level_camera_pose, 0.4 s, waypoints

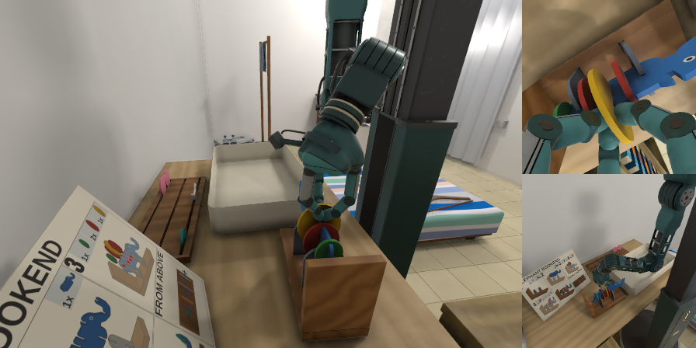R 102 240 350, -2 100 3, 84 -1 54, 0, tips 0 -6 150, 12 7 152, -5 3 151. Base. Camera 404, -1 42 91, 100 2 0
R526560337498600503584499554000t500500500i500500500m500500500 B500500500

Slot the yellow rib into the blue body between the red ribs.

R525561337499600503584499554017t500515490i475486482m521488482
